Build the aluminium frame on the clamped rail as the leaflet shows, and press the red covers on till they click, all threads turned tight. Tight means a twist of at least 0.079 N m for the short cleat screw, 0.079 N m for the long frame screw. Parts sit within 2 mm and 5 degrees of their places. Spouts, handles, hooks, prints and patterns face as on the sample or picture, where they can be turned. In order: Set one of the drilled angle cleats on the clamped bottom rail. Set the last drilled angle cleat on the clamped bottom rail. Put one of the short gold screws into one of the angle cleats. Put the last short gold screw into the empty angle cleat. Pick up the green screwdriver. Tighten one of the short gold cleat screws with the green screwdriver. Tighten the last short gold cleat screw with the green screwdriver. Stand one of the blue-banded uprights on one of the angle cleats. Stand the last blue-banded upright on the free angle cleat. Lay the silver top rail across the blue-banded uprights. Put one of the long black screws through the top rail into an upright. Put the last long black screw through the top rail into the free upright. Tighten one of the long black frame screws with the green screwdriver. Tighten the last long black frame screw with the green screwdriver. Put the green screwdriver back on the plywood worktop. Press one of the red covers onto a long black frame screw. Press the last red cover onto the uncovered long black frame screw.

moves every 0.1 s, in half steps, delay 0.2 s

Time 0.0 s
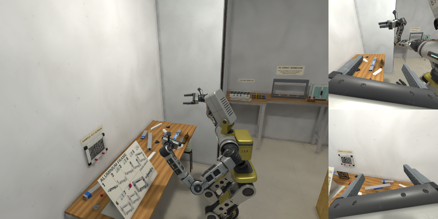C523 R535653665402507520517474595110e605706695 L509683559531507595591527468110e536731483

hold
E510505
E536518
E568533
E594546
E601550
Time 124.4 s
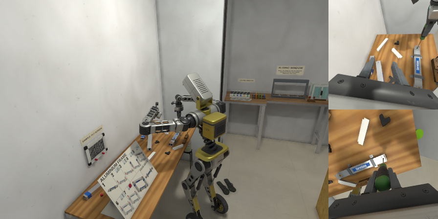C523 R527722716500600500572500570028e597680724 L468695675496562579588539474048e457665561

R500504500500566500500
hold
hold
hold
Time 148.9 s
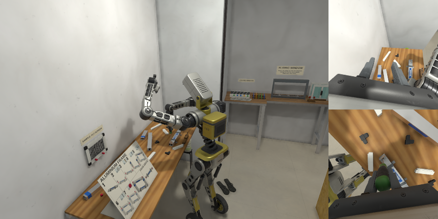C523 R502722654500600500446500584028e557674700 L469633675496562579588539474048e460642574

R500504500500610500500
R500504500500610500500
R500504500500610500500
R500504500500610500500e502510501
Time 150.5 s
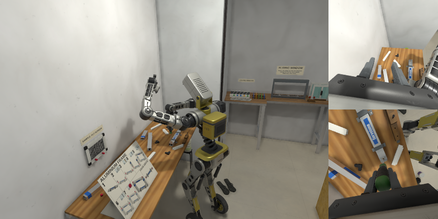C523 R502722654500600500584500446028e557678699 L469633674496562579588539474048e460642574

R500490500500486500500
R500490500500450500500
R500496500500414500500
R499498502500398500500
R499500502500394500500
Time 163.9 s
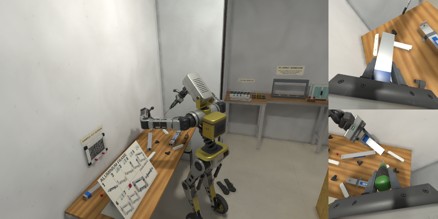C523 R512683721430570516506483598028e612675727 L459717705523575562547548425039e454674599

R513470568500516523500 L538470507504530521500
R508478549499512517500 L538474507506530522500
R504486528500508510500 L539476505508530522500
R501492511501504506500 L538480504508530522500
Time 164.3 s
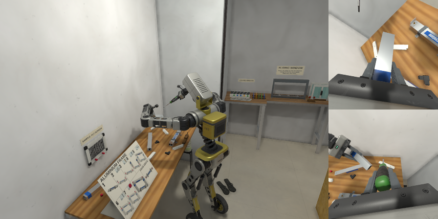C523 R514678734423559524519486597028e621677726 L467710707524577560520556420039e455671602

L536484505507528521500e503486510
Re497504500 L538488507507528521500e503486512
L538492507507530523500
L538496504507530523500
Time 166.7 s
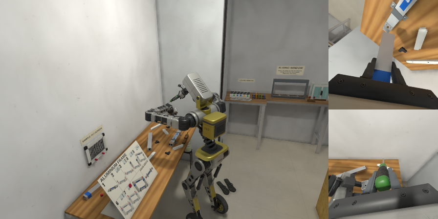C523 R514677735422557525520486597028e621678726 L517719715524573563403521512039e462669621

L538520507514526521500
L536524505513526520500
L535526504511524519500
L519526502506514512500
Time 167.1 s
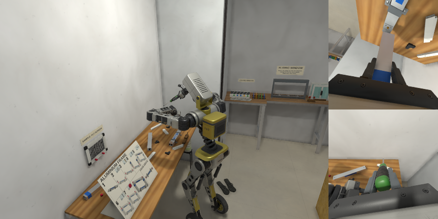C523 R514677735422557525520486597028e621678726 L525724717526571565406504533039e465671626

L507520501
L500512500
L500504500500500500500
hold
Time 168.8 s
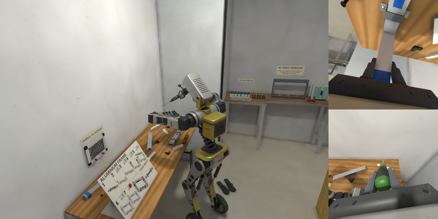C523 R514677735422557525520486597028e621678726 L527735717526570567407500537039e467678627

L500506500
hold
hold
L500506500499500502513
hold
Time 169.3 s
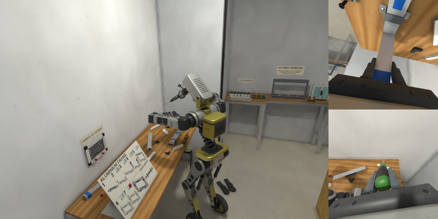C523 R514677735422557525520486597028e621678726 L527735717526570566407500537039e467678628

hold
hold
L500496497
L498490493
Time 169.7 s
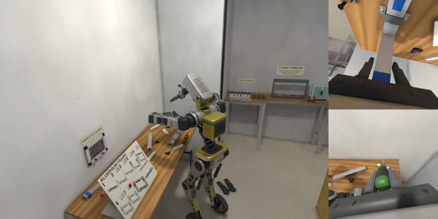C523 R514677735422557525520486597028e621678726 L527736717526571566407500537052e467679628

L495480486
L493468479
L490462474
L488458473
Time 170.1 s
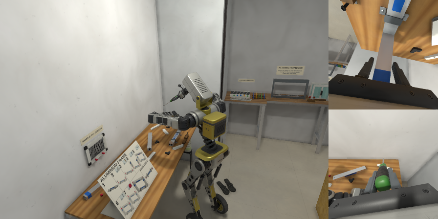C523 R514677735422557525520486597028e621678726 L526732714526571566407500537052e465676625

L490456477
L493456482
L496462489
L498472496
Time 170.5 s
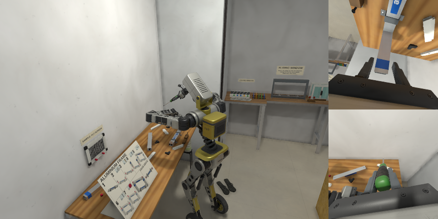C523 R514677735422557525520486597028e621678726 L524723709526571566407499537052e462670620

L500484500
hold
L500498500
hold
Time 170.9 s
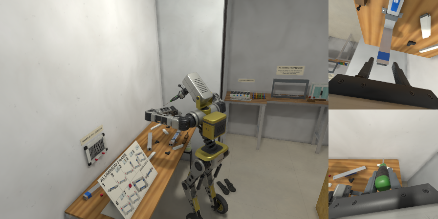C523 R514677735422557525520486597028e621678726 L524719708526571566407500537052e462668619

hold
R500494500 L500496500e500490500
R500482500e500482500 L500482500e500476500
R500466500e500466500 L502466501e500464500
R500454500e500458500 L502456501e500458500
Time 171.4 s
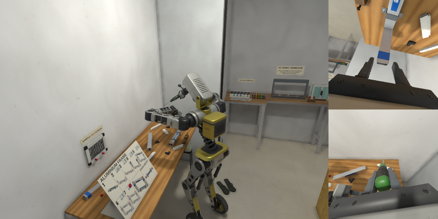C523 R514676735422557525520486597028e621676726 L523717708526571566407500537052e462665619

R500454500e500456500 L500454500e500456500
R500462500e503458500 L500462500e498460499
R500476500e503472500 L500478500e500474500
hold
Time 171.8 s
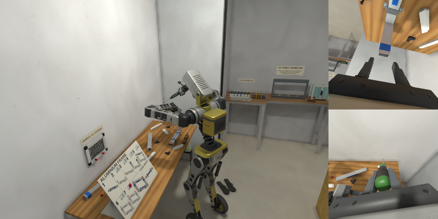C523 R514666735422557525520486597028e621667726 L524707709526571566407500537052e462656620

hold
L500498500
hold
hold
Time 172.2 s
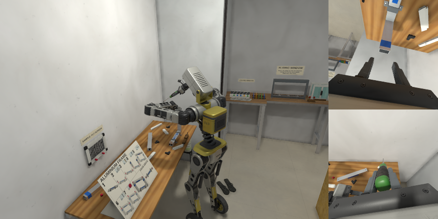C523 R514665735422557525520486597028e621666726 L524706709526571566407500537052e462655620

B500500498
B500500493
B500500484
B500500474
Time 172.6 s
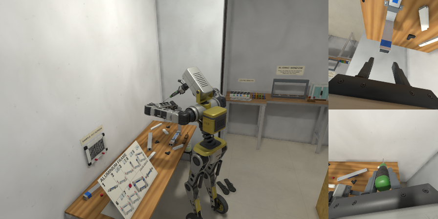C523 R516665736422557526522486597028e622666726 L525706709527571565408500538052e462655621

R503500502 L503500500 B500500464
B500500456
B500500448
L502500501 B500500441
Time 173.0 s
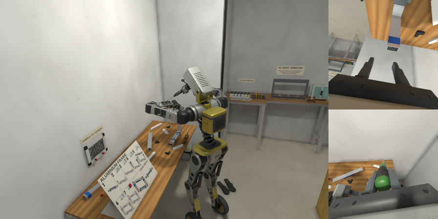C523 R531665743426557535533486593028e634666721 L537706715534571562413500549052e464655633

R503498499 B500500435
B500500430
B500500426
B500500423
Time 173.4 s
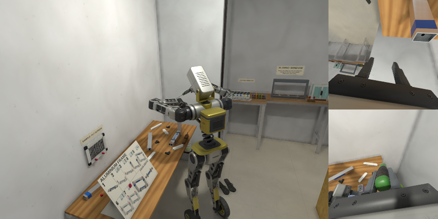C523 R556665749433557547548486586028e655666708 L557706721545571555423500563052e471655654

B500500420
B500500419
B500500419
R500500500 B500500421
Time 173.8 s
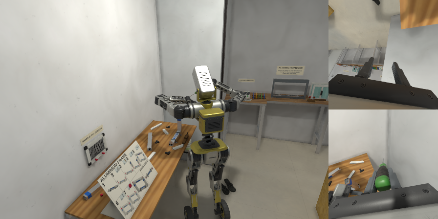C523 R590665750446557562568486572028e677666687 L584706723556571543440500580052e485655679

B500500423
B500500426
B500500430
B500500436
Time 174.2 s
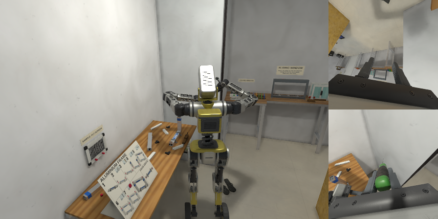C523 R627665743464557574584486552028e693666661 L614706717566571527463500593052e504655699

B500500442
B500500450
R498498501 B500500458
B500500466
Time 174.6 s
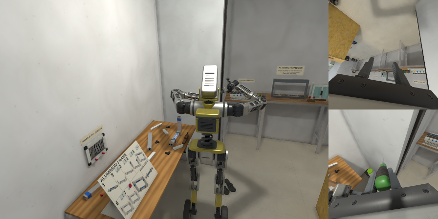C523 R647665734476557578591486539028e700666640 L630706711569571516477500597052e522655711

R498500501 L498500501 B500500474
R498500501 B500500484
R496500501 L498500501 B500500493
B496500499
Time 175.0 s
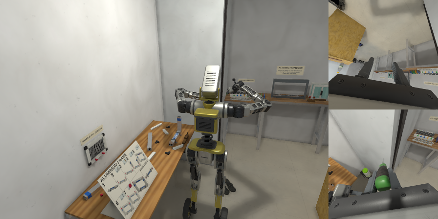C523 R657665728482557580594486531028e702666630 L638706706570571511486499599052e530655715

B488500500
B479500500
B470500500
B462500500
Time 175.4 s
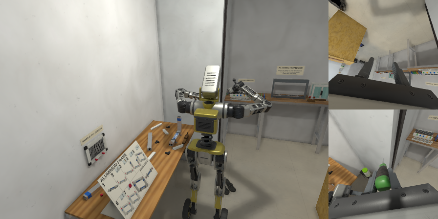C523 R655665724482558580594486531028e700666626 L637707702570571510486500599052e529655711

B455500500
B449500500
B443500500
B438500500
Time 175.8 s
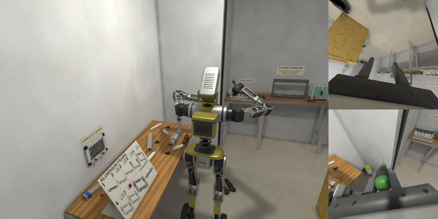C523 R646665703482557580594486531028e693666608 L628706681570571510486500599052e521655693

B434500500
B432500500
B431500500
B431500500
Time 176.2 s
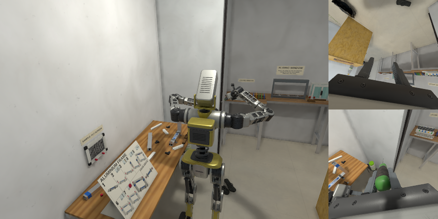C523 R635665676482557580594486531028e682666582 L617706654570571510486500599052e510655667

B432500500
B434500499
B437500499
B441500500
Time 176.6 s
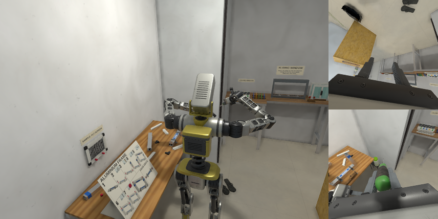C523 R624665649483557580594486531028e671666554 L606706627570571510486500599052e499655640

B447500500
R501500502 B454500500
B461500500
B468500500
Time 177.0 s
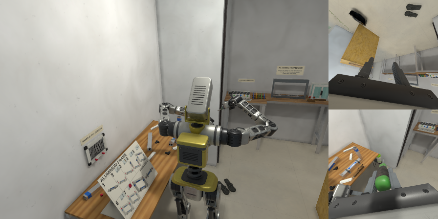C523 R616665628483557580594486531028e662666532 L597706606570571510486499599052e490655618

B477500500
B486500500
B494500501
B499500508
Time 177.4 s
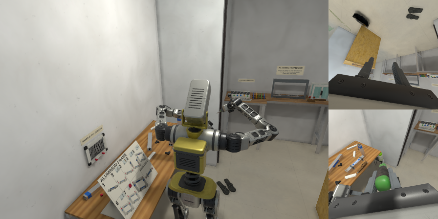C523 R612665619483557580594486531028e658666522 L594706598570571510486499599052e486655608

B501500522
L498500501 B500500538
R496500501 L496500501 B500500552
B500500562
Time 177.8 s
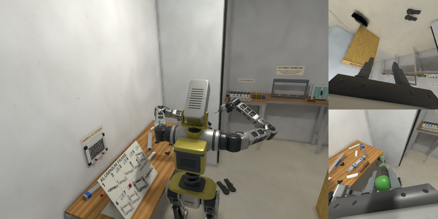C523 R605665625478557579592486537028e656666530 L588706602569571515480500598052e479655604

R498500501 L498500501 B500500568
B499500569
B499500567
B500500562
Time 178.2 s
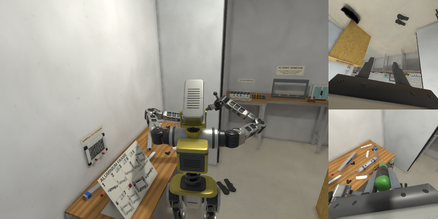C523 R578665636462558573583486554028e648666554 L566706610565571528461500592052e460655591

R500498500 B500500552
B500500539
R502498498 B500500525
R504498498
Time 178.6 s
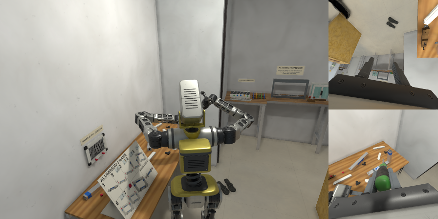C523 R554665642451558565573486567028e638666571 L547706614559571539446500584052e446655578

R504500500 L504500500
R504500500
hold
hold
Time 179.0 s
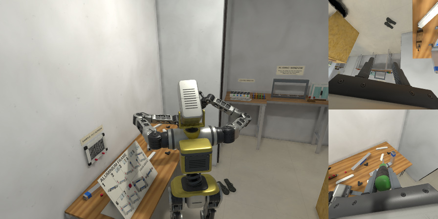C523 R554665642450557565572486568028e637666573 L547706614559571539445500584052e445655577

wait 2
L490498500498496498507
L476498499496492498500
L454496496490484496500
L434494495486476491500
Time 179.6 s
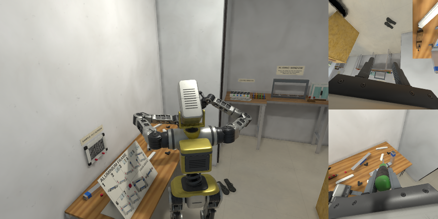C523 R554665642450557565572486568028e637666573 L544706614559571540443501582059e443655576

L414494494483468489500
L400494493481464489500
L394492493479462487500
L394490491479462487500
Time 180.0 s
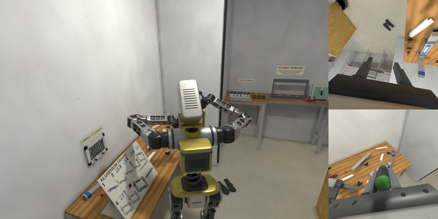C523 R554665642450557565572486568028e637666573 L530705613555571543429513569059e429656566

L394492491479464489500e438492423
L394492491479464489500
L394494489479464489500
L395494487476464491500
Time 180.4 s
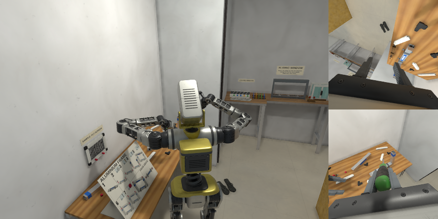C523 R554665642450557565572486568028e637665573 L506703611549574546415530543059e415656549

L395494487476466491500
L395494487476466491500
L395494485478466491500
L395494483478466491500
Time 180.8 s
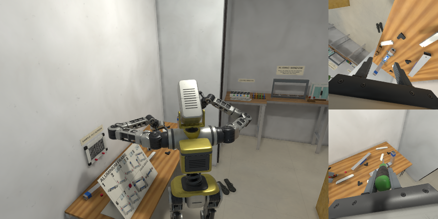C523 R554665642450557565572486568028e637666573 L480701608542579545410543509059e407657531

L395494481476466491500
L395494479476464491500
L397498473476464491500
L400500465476462491500
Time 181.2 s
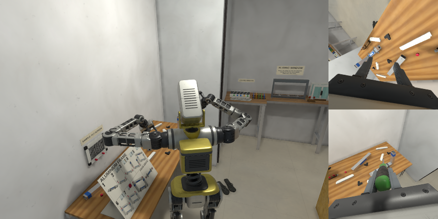C523 R554665642450557565572486568028e637666573 L460700604537582542414548482059e404659516

L402502457477458489500
L406506451477456489500e505514442
L411512442478454491500e509518440
L417516436478452493500e509516434
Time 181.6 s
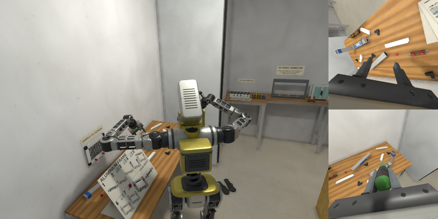C523 R554665642450557565572486568028e637666573 L438700596532587538429549449059e404661503

L421520432480450493500e513512437
L425524430480452491500e515512443
L435522439482458493500e514510453
L446516449486464495500e514506461
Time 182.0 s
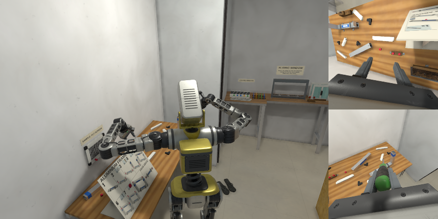C523 R554665642450557565572486568028e637666573 L420704582525590535456542421059e407665489

L464510464490476496500e509504476
L477508479494486498500
L490506492496494500500
L498500498
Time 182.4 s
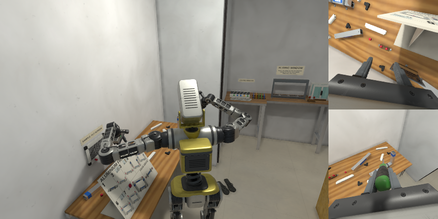C523 R554665642450557565572486568028e637666573 L410707572521592532478536409059e409666483

L500498500500500500500
hold
hold
Le500486496
